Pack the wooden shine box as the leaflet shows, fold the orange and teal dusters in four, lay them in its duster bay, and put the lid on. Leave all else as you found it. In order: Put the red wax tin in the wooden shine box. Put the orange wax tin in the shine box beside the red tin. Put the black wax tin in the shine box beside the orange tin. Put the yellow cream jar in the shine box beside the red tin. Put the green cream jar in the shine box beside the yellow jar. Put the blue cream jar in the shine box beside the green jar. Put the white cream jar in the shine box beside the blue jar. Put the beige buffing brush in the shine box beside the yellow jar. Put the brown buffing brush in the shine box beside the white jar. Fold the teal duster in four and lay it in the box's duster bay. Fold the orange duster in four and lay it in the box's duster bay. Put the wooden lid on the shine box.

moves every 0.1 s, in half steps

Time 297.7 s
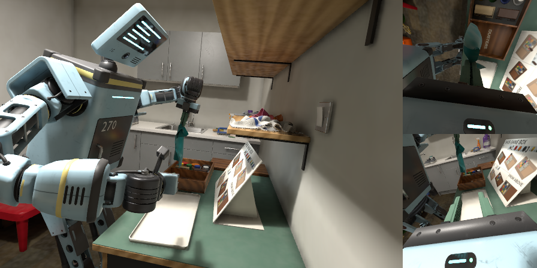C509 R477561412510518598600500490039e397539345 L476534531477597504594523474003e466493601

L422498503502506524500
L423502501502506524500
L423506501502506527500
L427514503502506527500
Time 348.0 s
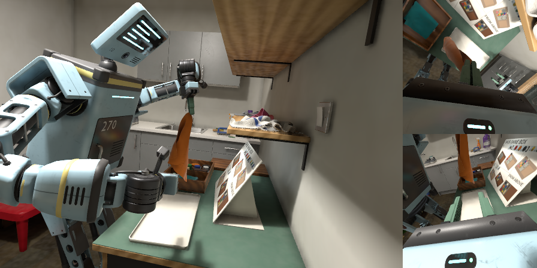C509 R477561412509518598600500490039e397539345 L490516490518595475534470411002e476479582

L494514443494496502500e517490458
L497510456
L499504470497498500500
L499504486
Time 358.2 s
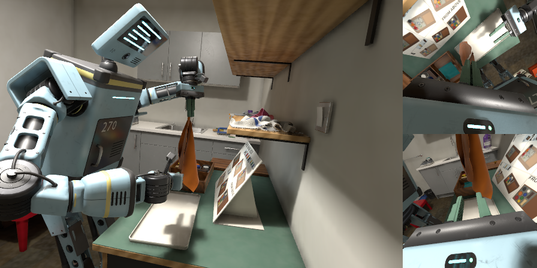C509 R478573448511516598599500489030e407553355 L490517479511598483414501450002e483482564

R500506513 L500500500505516496500
R500504510 L500500500503510497500
Re504494499
hold
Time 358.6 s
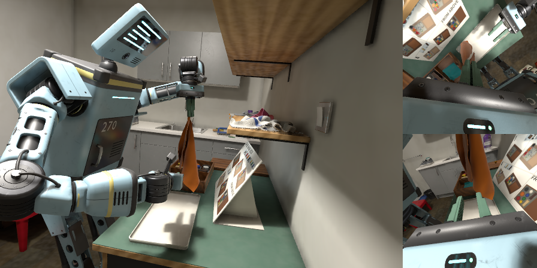C509 R478573450511516598599500489030e408554355 L490517479512598484410503456002e484482563

hold
hold
hold
hold
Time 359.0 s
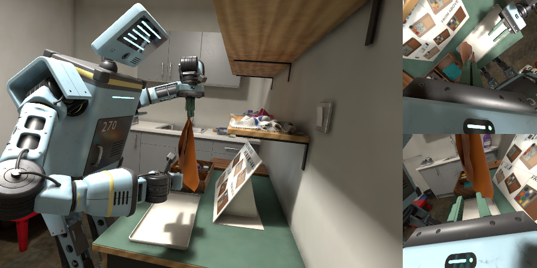C509 R478573450511516598599500489030e408553355 L490517479511598484411503455002e484482564

hold
hold
hold
hold
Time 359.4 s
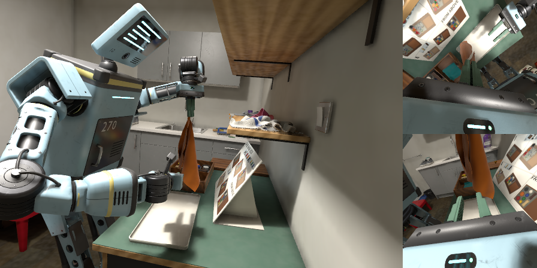C509 R478573450511516598599500489030e408553355 L490517479512598484411503455002e484482564

hold
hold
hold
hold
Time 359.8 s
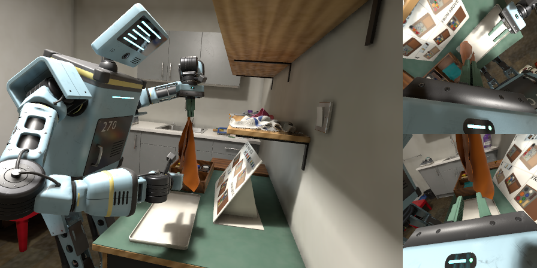C509 R478573450511516598599500489030e408553355 L490517479512598484411503455002e484482564

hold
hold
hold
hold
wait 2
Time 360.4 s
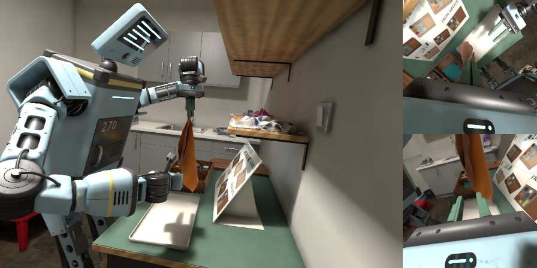C509 R478573450511516598599500489030e408553355 L490517479512598484411503455002e484482564

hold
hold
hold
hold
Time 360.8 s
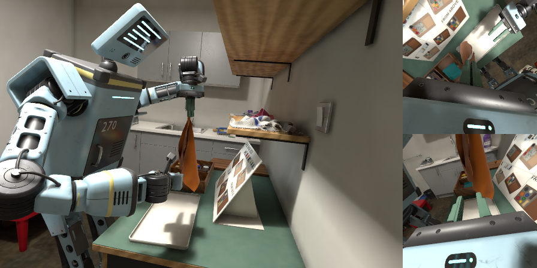C509 R478573450511516598599500489030e408553355 L490517479512598484411503455002e484482564

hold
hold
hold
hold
R504500507500496500500
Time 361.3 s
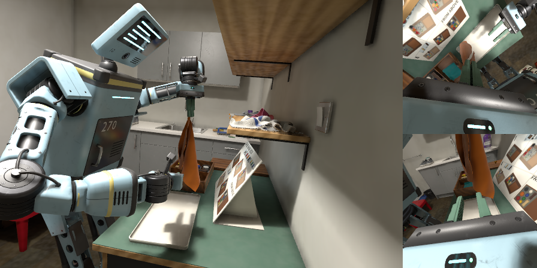C509 R478573450510516598599500489030e408553355 L490517479512598484411503455002e484482564

R507500515500492500497
R513500523500486500500
R517502527500482500500
R517502530502480499500
